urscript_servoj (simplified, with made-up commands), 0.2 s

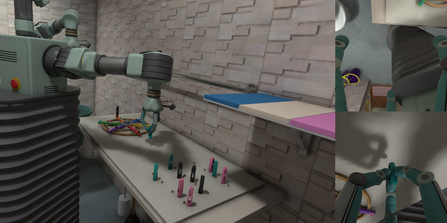R joints 62 100 -73 130 -122 94 17, 262 -471 938, -1 0 -100, -96 26 1, 8, tips 0 -9 145, 13 6 146, -12 6 146. L joints 107 20 -68 120 -110 132 -31, 327 53 1166, 0 0 -100, 0 -100 0, 142, tips 0 82 147, 71 -41 147, -71 -41 147. Torso joints 383. Base. Camera -642 -867 1279, 91 33 -25, 36 -93 10
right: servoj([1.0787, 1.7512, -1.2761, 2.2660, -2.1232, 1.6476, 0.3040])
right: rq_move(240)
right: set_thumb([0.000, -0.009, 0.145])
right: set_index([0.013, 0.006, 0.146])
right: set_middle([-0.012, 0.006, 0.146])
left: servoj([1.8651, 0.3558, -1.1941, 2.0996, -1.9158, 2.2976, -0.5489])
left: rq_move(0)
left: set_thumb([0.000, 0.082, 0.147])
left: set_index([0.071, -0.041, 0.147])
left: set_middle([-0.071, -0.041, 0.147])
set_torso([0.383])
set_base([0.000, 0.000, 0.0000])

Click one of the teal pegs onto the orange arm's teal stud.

right: servoj([1.1051, 1.5379, -1.1874, 2.2929, -2.2072, 1.8399, 0.5076])
right: rq_move(255)
right: set_thumb([0.000, 0.004, 0.137])
right: set_index([-0.008, -0.004, 0.133])
right: set_middle([0.008, -0.005, 0.133])
left: servoj([1.8651, 0.3556, -1.1921, 2.1016, -1.9148, 2.2980, -0.5465])
